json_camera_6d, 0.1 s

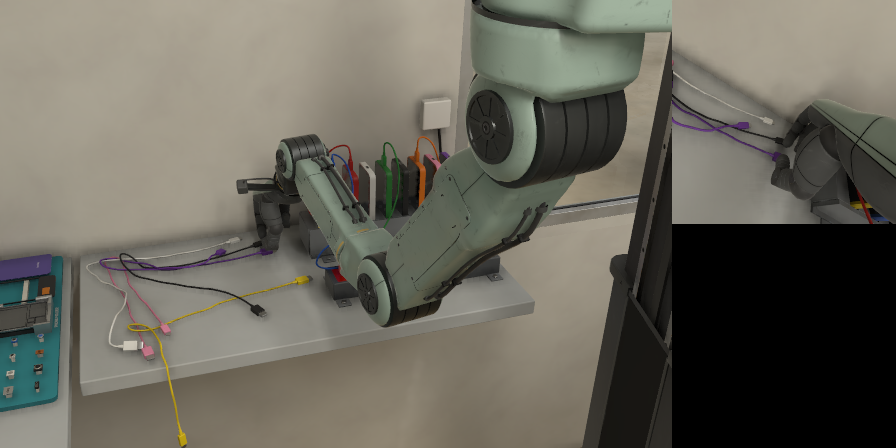R -136 37 1504, -11 89 44, -29 -45 84, 6, tips 22 39 129, 24 74 130, 8 53 90, -14 48 79. Camera 1612, -1 -88 -47
{"arm": {"position": [-0.136, 0.037, 1.504], "rotation": [-0.952, 0.037, -0.304, -0.288, -0.451, 0.845], "gripper": 0.006, "thumb": [0.022, 0.039, 0.129], "index": [0.024, 0.074, 0.130], "middle": [0.008, 0.053, 0.090], "ring": [-0.014, 0.048, 0.079]}}

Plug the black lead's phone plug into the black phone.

{"arm": {"position": [-0.149, 0.052, 1.505], "rotation": [-0.954, 0.034, -0.299, -0.281, -0.452, 0.846], "gripper": 0.006, "thumb": [0.022, 0.039, 0.128], "index": [0.024, 0.075, 0.130], "middle": [0.008, 0.053, 0.090], "ring": [-0.014, 0.048, 0.079]}}
